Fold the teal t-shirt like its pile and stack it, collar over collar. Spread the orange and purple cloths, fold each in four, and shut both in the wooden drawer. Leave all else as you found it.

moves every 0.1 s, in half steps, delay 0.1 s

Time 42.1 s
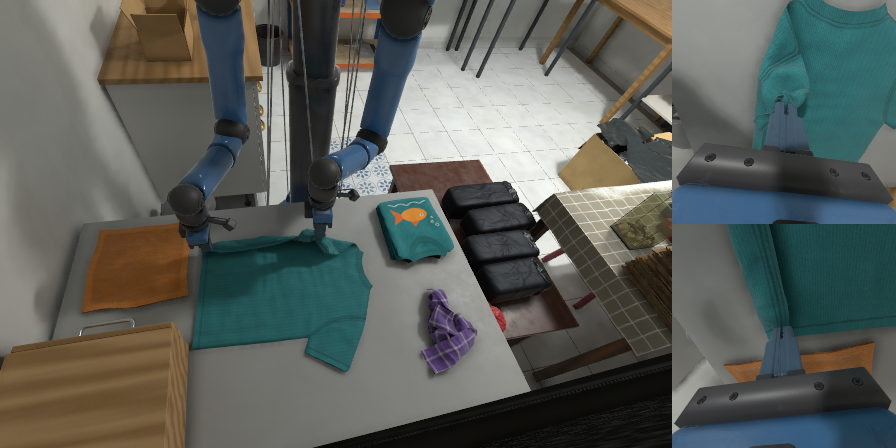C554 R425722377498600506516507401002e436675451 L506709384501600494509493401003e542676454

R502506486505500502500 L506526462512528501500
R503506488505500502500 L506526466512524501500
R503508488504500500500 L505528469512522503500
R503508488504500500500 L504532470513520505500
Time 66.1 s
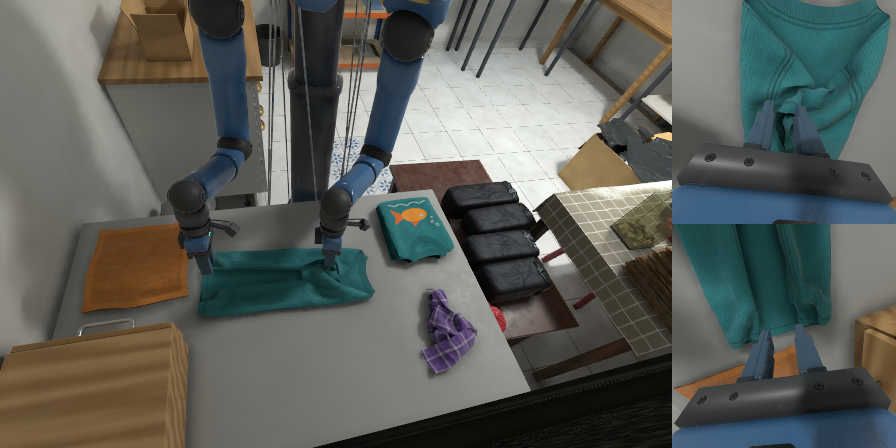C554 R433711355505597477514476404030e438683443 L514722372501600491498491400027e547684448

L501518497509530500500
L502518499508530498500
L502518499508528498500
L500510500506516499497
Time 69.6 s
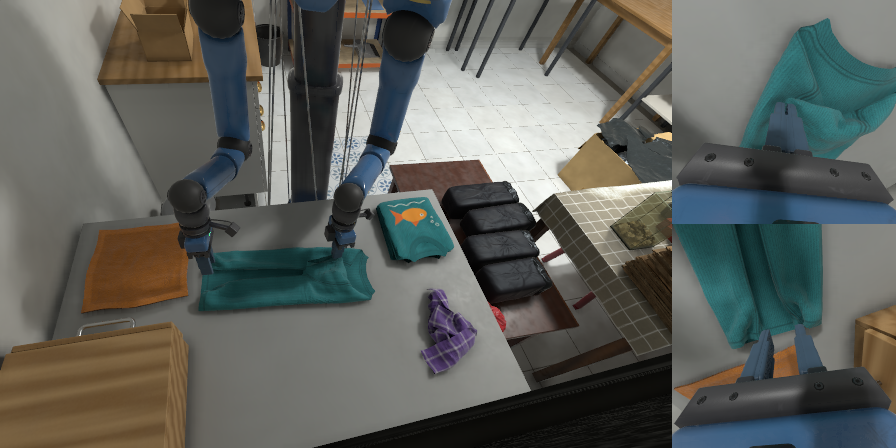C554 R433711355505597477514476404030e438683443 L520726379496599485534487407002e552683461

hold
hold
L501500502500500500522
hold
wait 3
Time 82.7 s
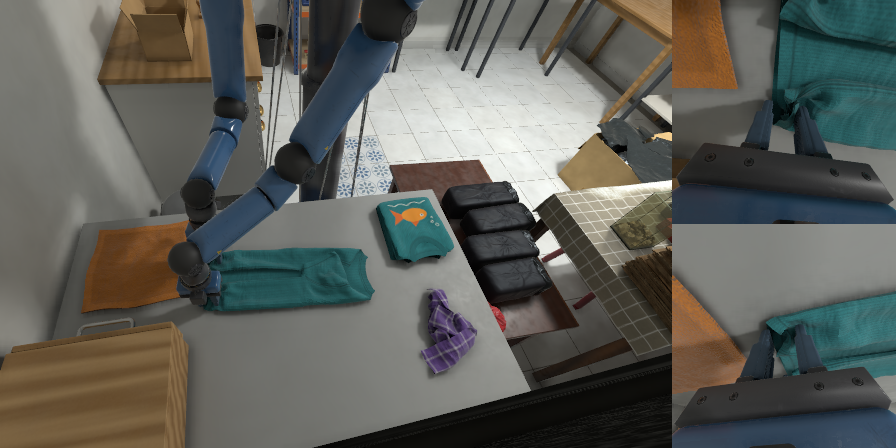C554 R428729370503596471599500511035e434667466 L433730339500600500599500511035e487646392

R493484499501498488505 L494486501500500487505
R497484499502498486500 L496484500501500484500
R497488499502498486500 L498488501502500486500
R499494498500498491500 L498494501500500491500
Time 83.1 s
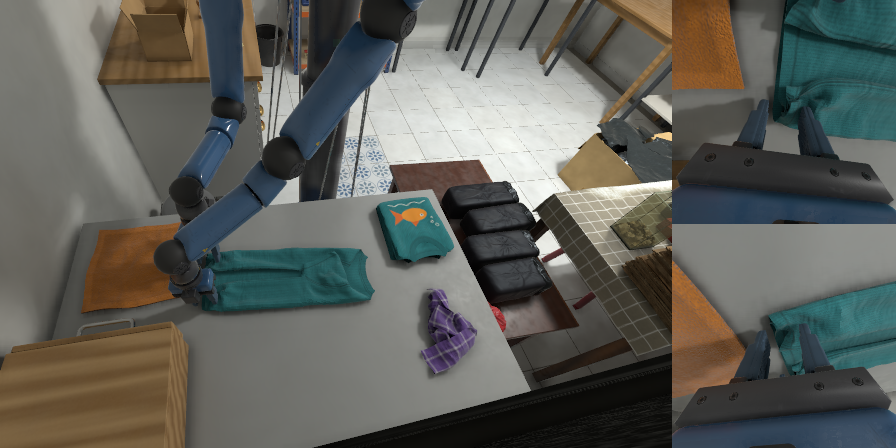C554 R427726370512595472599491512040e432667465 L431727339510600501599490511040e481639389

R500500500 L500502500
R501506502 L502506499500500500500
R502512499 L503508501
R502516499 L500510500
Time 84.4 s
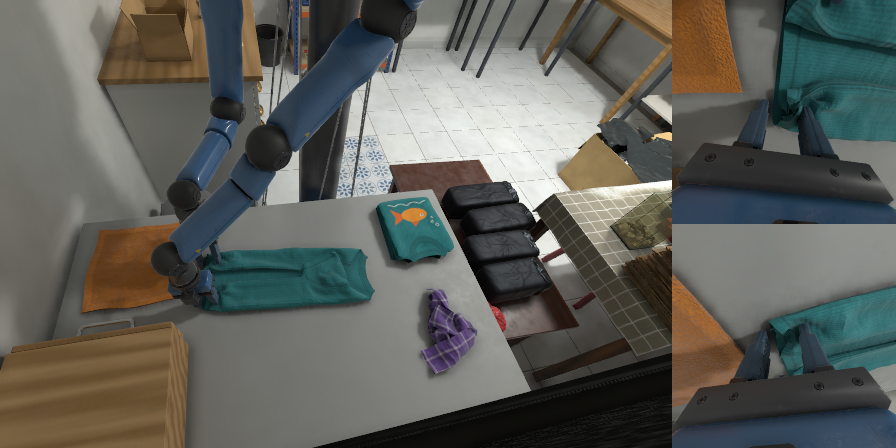C554 R427729370514595472599489513040e432667464 L432729339512599501599488511040e474628383

L500500500e516536515
Le515534513
Le511532510
Le511530510
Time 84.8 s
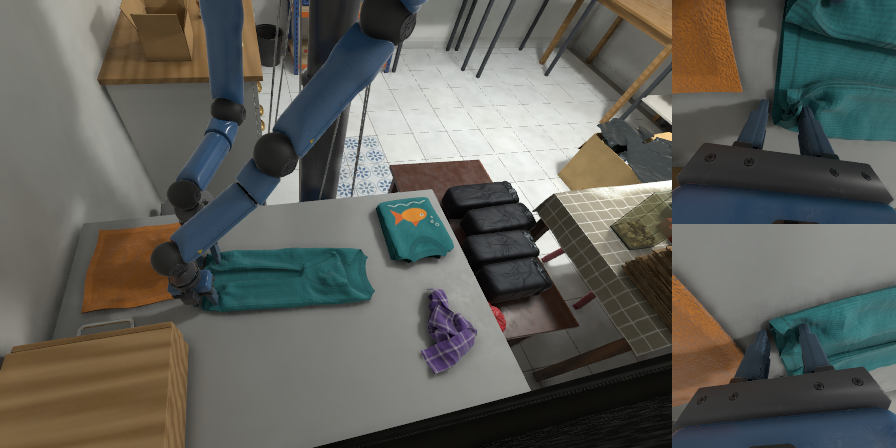C554 R427729370514595472599489513040e432668464 L432729339512599501599488511040e477635386

Le511526508
Le508524507
hold
Re500508500 Le504514503
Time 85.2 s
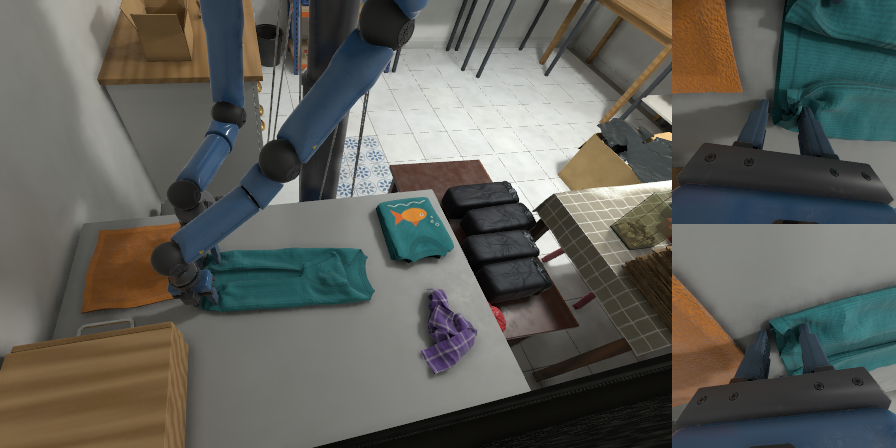C554 R427729370514595472599489513040e432671465 L432729339512599501599488511040e479641388

hold
hold
hold
hold
L500506500
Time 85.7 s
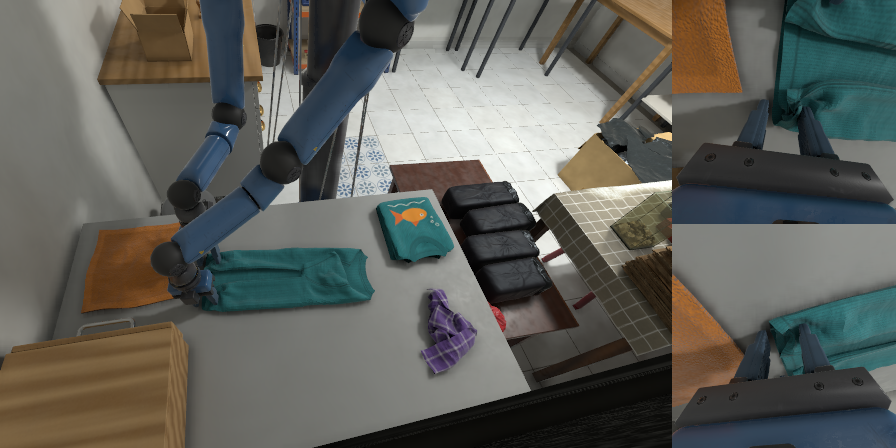C554 R427729370514595472599489513040e432672465 L432729339512599501599488511040e480642389

L500510500
hold
hold
hold
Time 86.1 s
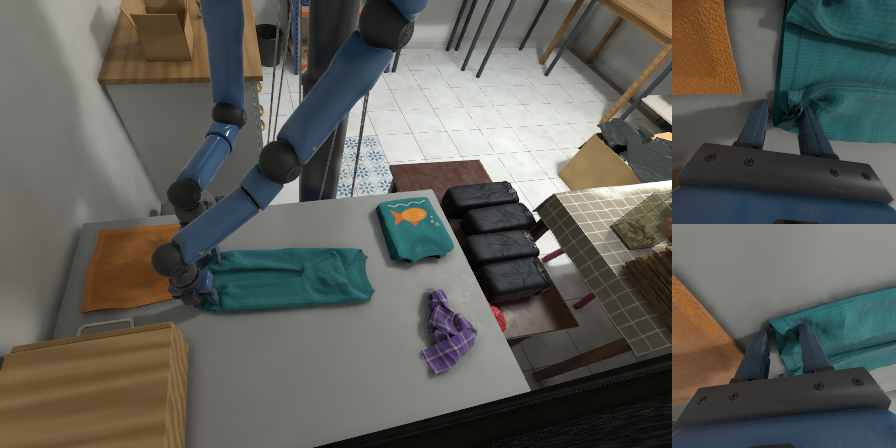C554 R427729370514595472599489513040e432672465 L432730339512599501599488511040e479642388

hold
R500504500501500497494 L500504500500500500493
hold
hold
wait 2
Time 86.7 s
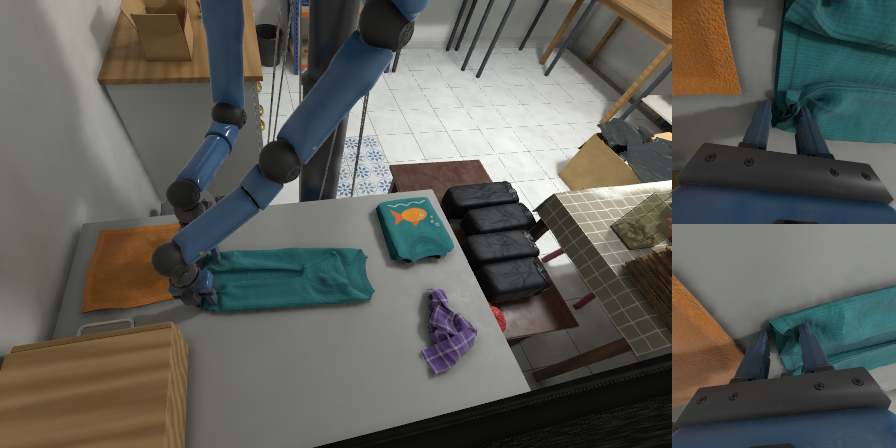C554 R427729370515595472598488513040e432672464 L432730340512599501599488511033e479641388

hold
hold
hold
R503504501499500498493 L502504499500500500494
R505504502500500496500 L504502498501500497500
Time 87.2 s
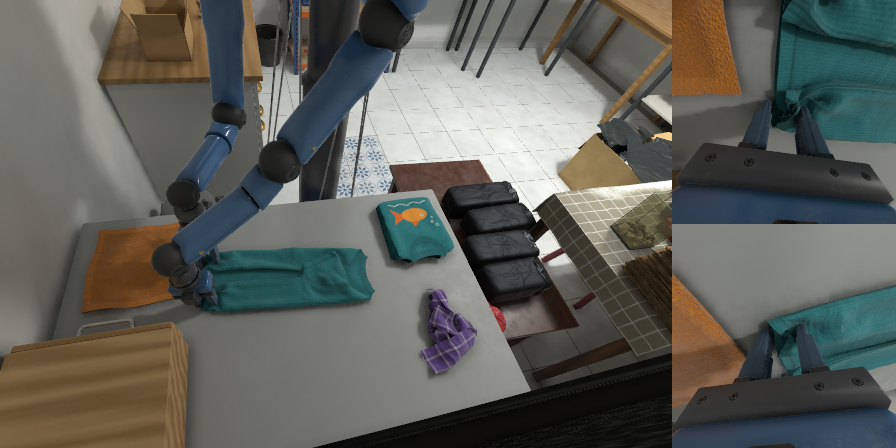C554 R427730370515595472598488513028e432672464 L432730340512599501599488511033e479641388

R507504501501500493493 L508502498501500493490
R510504502501498493500 L509504500501500493490
R512504501501498493493 L507502501500500496490
R512504501501500493500 L509504500500500496500
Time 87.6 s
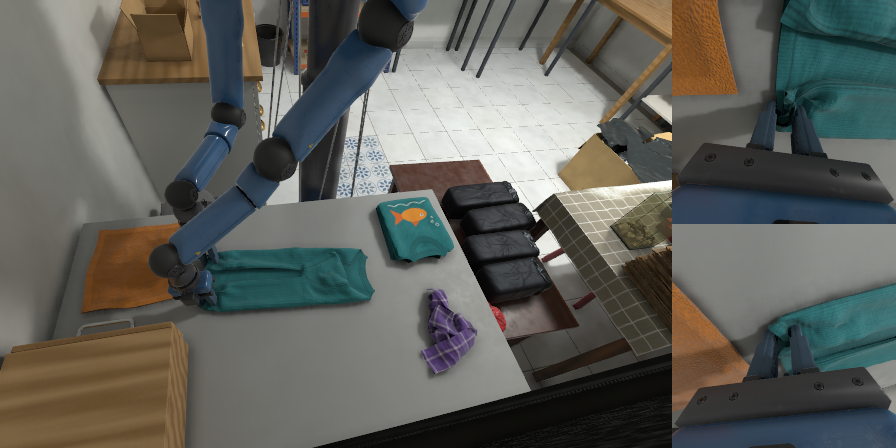C554 R428730370519594472598484514015e432672465 L433730340516599502598484511017e477638386

R509504500501500493493 L509504500499500494493
R509504500502498495493 L509504500501500493493
R507504501502498495500 L507504501502500495500
R509504500501500493500 L507504501500500496500
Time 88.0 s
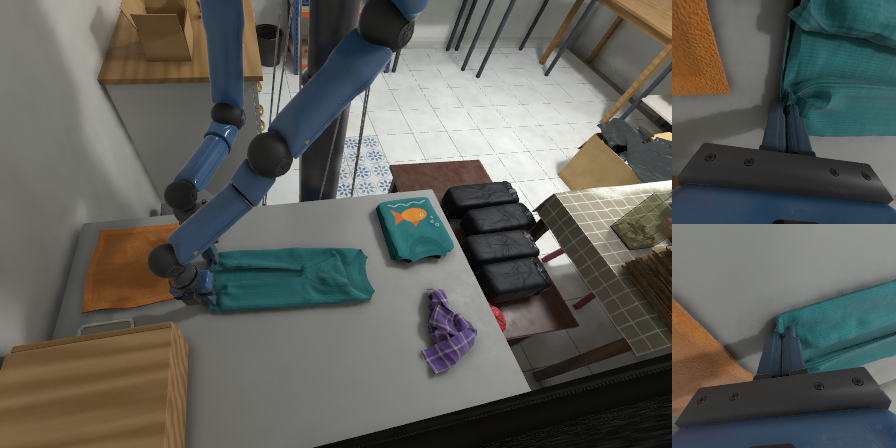C554 R430729370523593473597480514006e431671464 L434730340520598502597479511006e474633384

R508504503501500493500 L507502501
R505504502 L508502503501500497500e505512506
Le507514506
hold
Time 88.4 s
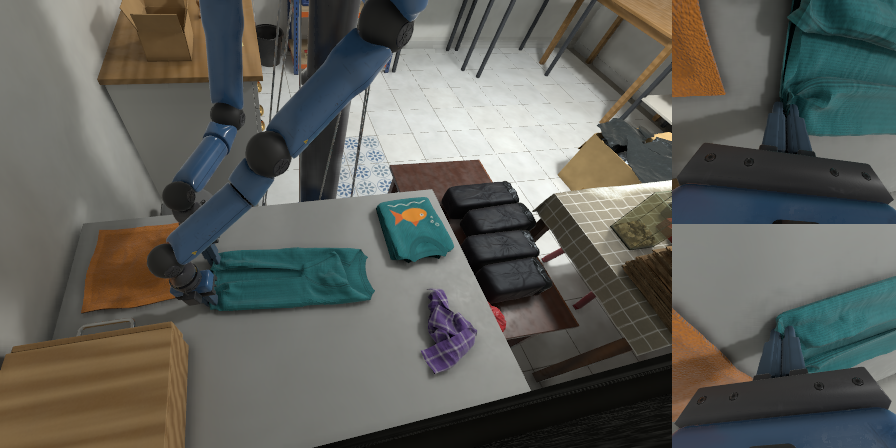C554 R431729370527593473596476514006e431671464 L436730340523597503597477511006e474633384

hold
hold
R507498501501500502500 L504498498499500503500
R512492503500500504500 L511490499499500507500
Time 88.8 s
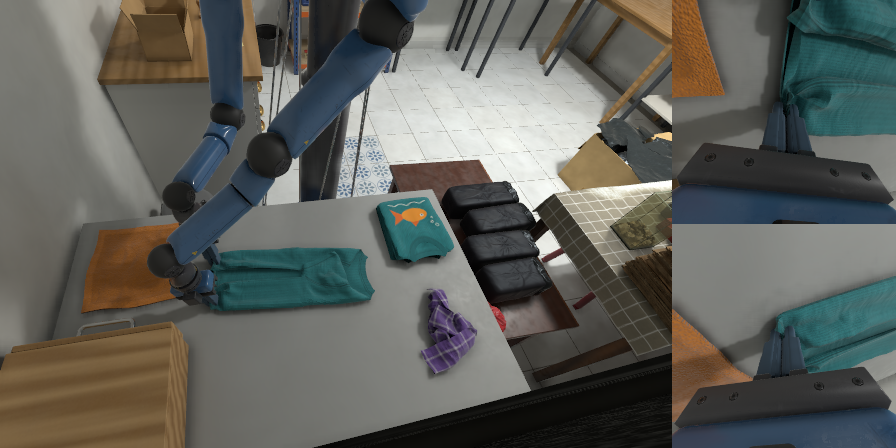C554 R431729370527593473596476514006e431671464 L435730340523597502597477511006e474633384

R517486503498500505500 L519486502498500510500
R516484501498502505500 L519482502498500510500
R517480503499502507500 L519478502499500512500
R526470503499500507500 L528470503499500516500
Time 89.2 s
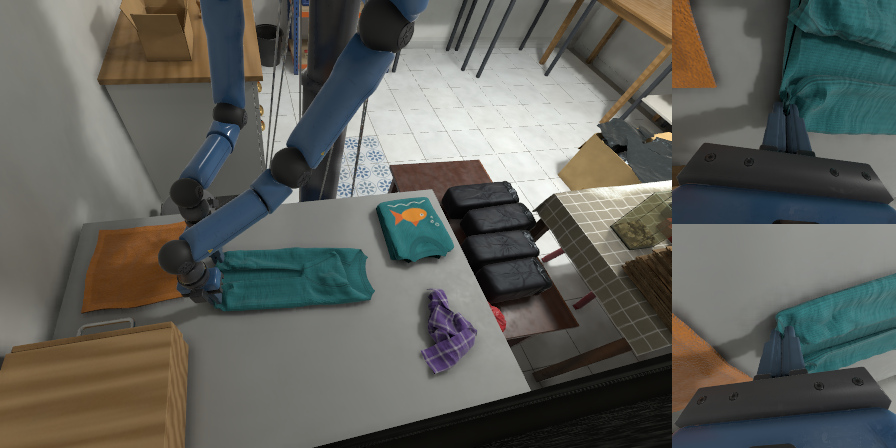C554 R435726370523593472597480514005e432672465 L439727340516599501598484511006e485649392

R535464504498500510500 L537462505500500518500
R541458503497502512500 L544456504499500521500
R546454503496502511500 L545452506497500521500
R549450506496502506500 L549450506493500523500
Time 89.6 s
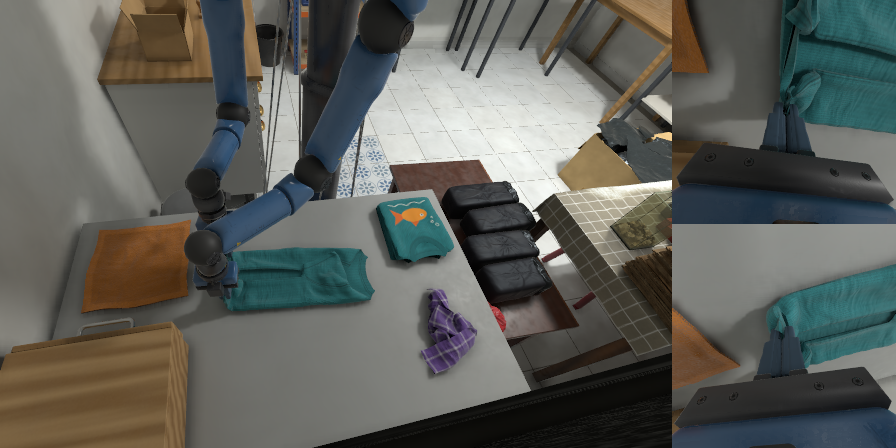C554 R442718371515594470599489513005e435672468 L447718341501600500599499511006e498660399

R552446507495502503500 L553446504491500524500
R555442505492500502500 L558442506491500524490
R558442506492500502500 L560442505489500525500
R558448506492500502500 L560448505489500525500
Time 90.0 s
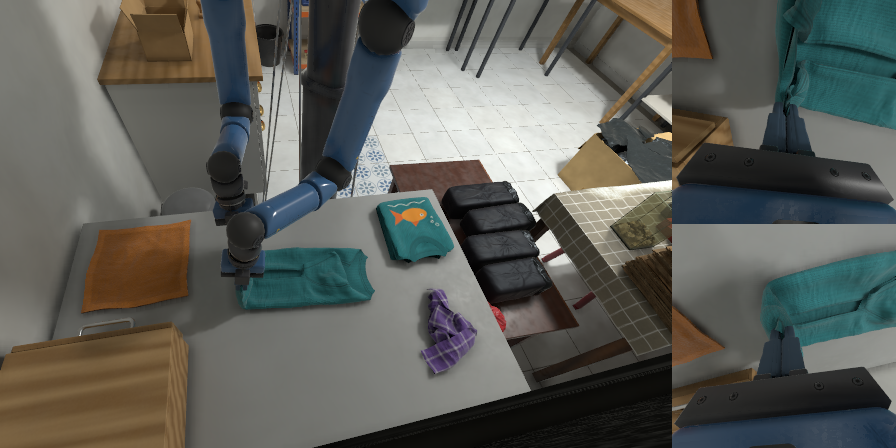C554 R454706372512593465599492513005e437673469 L459706342483598493598518511006e512668408

R555454505494500501500 L555452505490500522500
R550460503495500498500 L551458505491500519500
R546464503496500495500 L546464503492500517500
R544466504496500495500 L541468503493500514500
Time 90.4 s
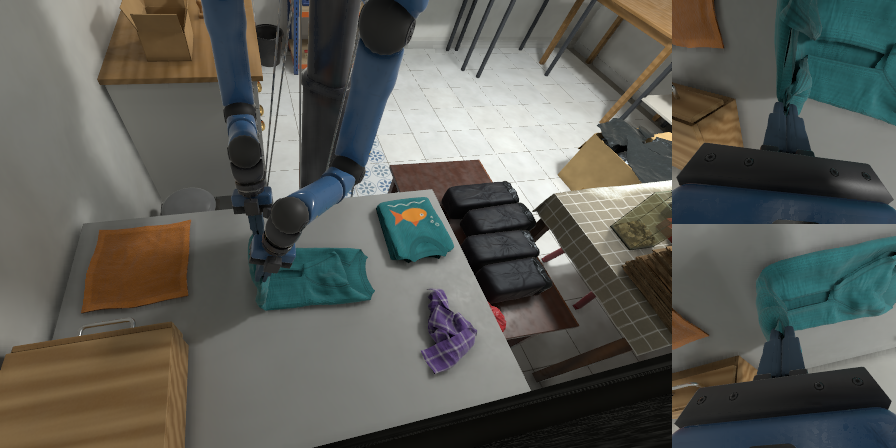C554 R466696374512591461599492513005e439672468 L471696344467593486594534509005e522672417

R542468505496498495500 L541470503493500514500
R541470503495498494500 L542472505492500515500
R544476504497498493500 L544478504492500515500
R546484505497498495500 L544484504493500514500
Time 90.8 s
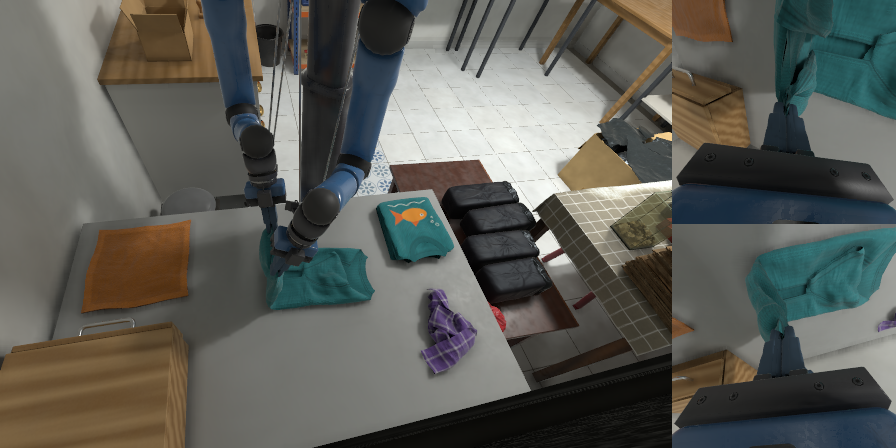C554 R475689374516589458598489514005e441672467 L480690344457588481589545506005e527673423

R539490504496500495500 L539490504494500511500
R521494501 L521496503496498506500
R505498502
R500500500
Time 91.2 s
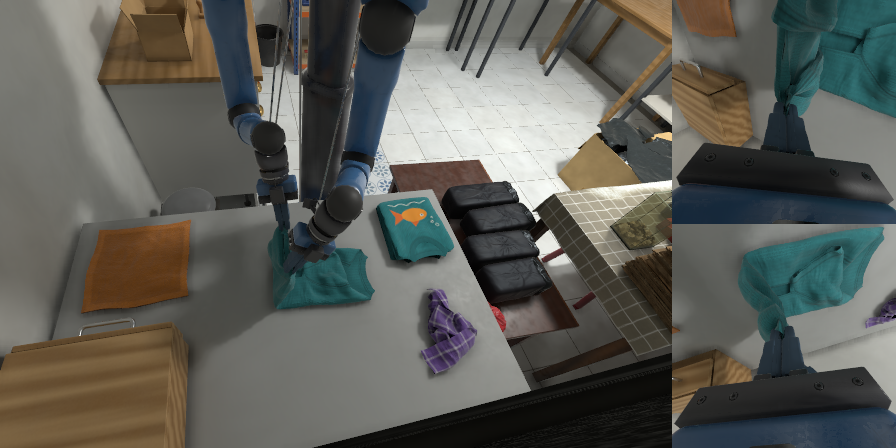C554 R482687375518588456598487514005e443672466 L487688345452585478586551505005e530674428

L499500498
hold
hold
hold
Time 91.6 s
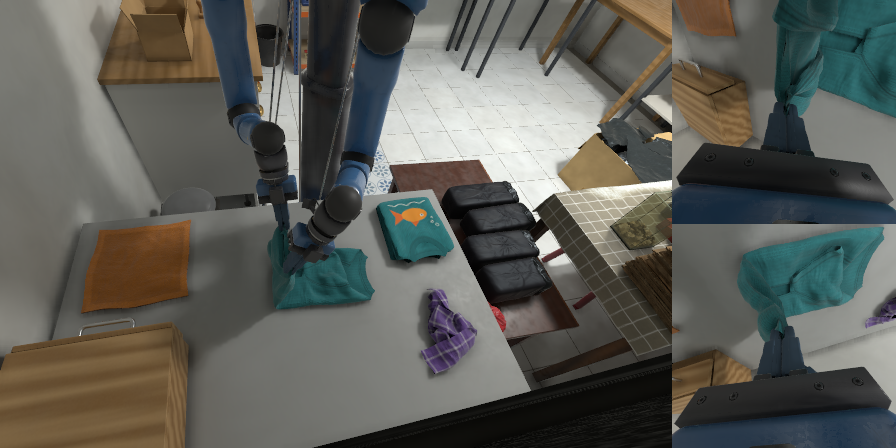C554 R482687375519588456598486514005e443672466 L486688345452585478586550505005e530674428

hold
hold
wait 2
R498500501 L498500501499502503500
R496500502 L496500500 B500500502
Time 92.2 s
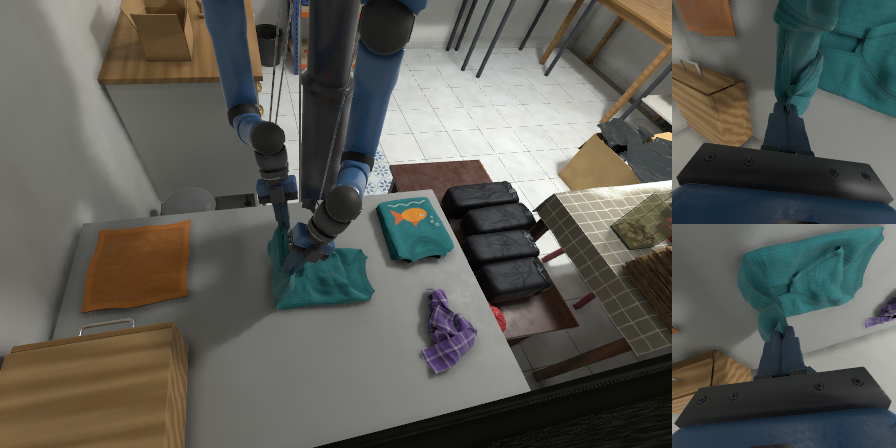C554 R482687375519588456598486514005e443672466 L486688345452585478586551505005e530674428

R494498501500502500500 L492500502 B500501504
R491498500 L487498501500502500500 B500501506
R487500501500502500500 L485498500500504500500 B499501507
R486500502500504500500 L480500500500504500500 B499501509
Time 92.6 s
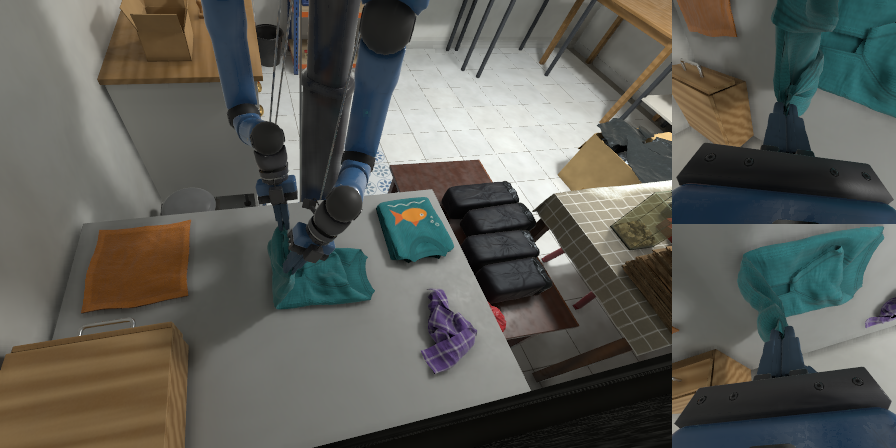C554 R482687375519588456598486514005e443672466 L486688345451584478586551505005e530674428

R481500502500506500500 L477500502501504502500 B499501511
R478500504501506502500 L474498501501506502500 B500501513
R475500503501506502500 L470498501500506500500 B499501515
R474500501500506500500 L465500501498506501500 B499501516
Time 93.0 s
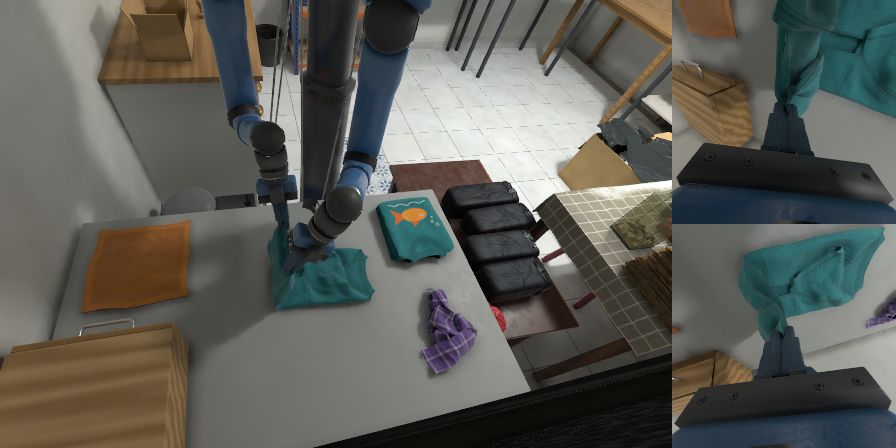C554 R482687375518588456598487514005e443672466 L486688345451585478586551505005e532673427

R472500502500506500500 L463500502499508503500 B499502517
R469498505500508500500 L462498504501508502500 B499502519
R469500505500508500500 L461498503500508500500 B499502520
R467500504500508500500 L459500502500508500500 B499502521
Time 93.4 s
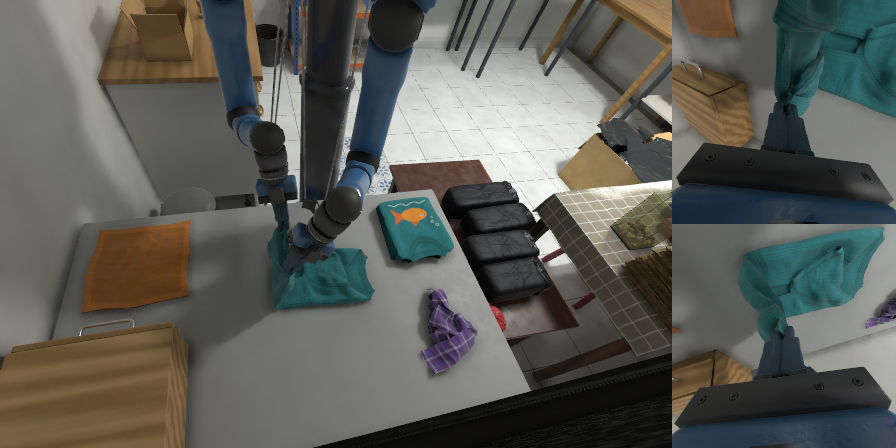C554 R482687375518588457598487514005e442673465 L486688345451584478586551505005e534673427

R464500504500508500500 L455500503500508500500 B499502521
R462500504500510500500 L453498504499508503500 B498502522
R462500504500510500500 L453498502499510503500 B498502523
R462498504498510501500 L453500504500510500500 B499503524
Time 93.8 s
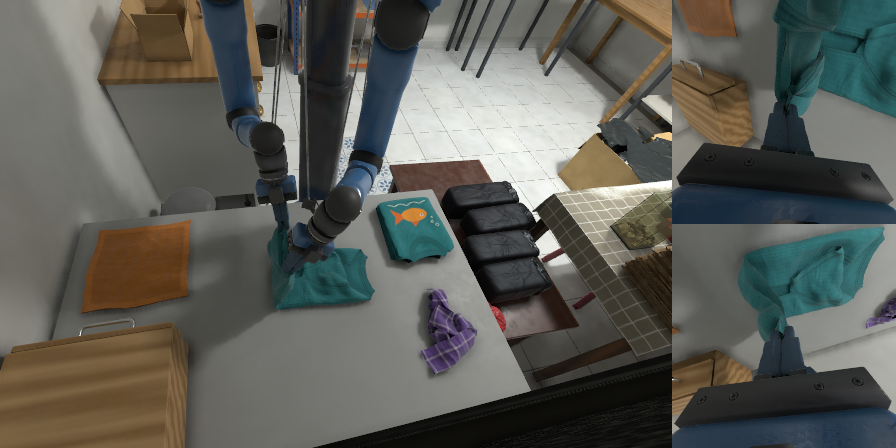C554 R482688375519588457598486514005e442673465 L486688345451584478586551505005e536673427

R462498504499510503500 L452498505500510500500 B499503523
R460500505501510502500 L451498503501510502500 B499502523
R462500504500508500500 L453500502501510502500 B498502524
R460500505500508500500 L451498503498510501500 B498502524
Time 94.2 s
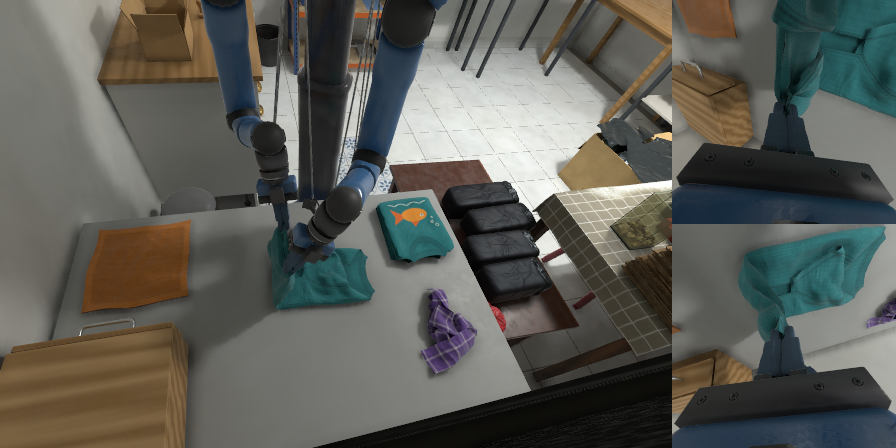C554 R482687375518588456598487514005e442674465 L486688345451585478586551505005e538672427

R460500505500510500500 L452498505498508501500 B499502523
R462498504500510500500 L453498504501508502500 B499502522
R466500503500508500500 L456500501501510502500 B499503522
R466500503500508500500 L459500502500508500500 B498503521
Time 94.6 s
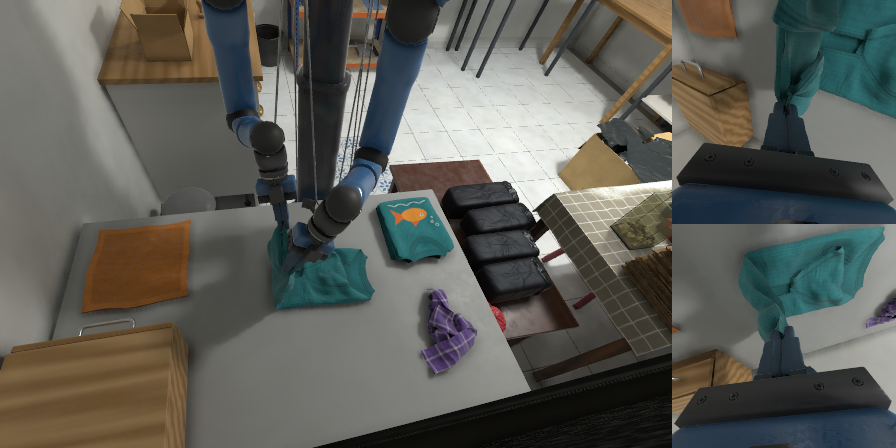C554 R482687375518588456598487514005e442674465 L486688345451584478586551505005e539671427

R469498504500508500500 L460498503498508501500 B499502520
R469500505500508500500 L461498503498508501500 B499501519
R469500505500508500500 L461500503501506502500 B499501518
R472500502500508500500 L463500502501506502500 B499502517
